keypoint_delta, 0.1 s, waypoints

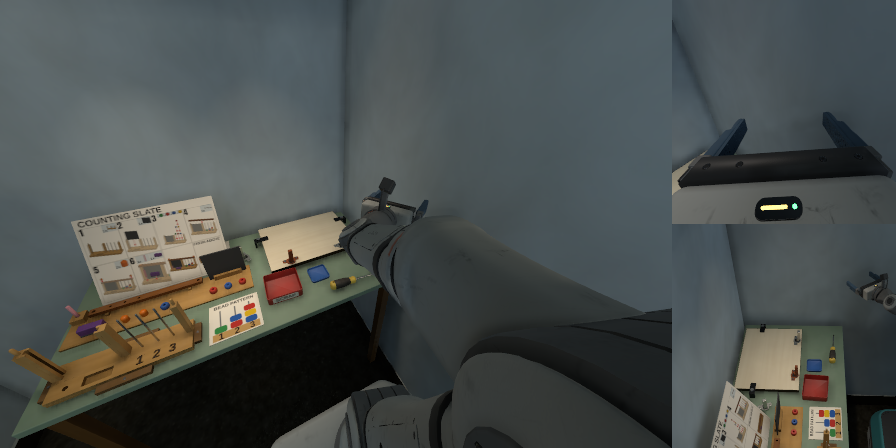R 167 283 510, 53 7 84, 85 -3 -53, 110. Base. Camera 683, 0 58 82, 100 0 0

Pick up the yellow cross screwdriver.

R500500501499501500499501500 B535500500
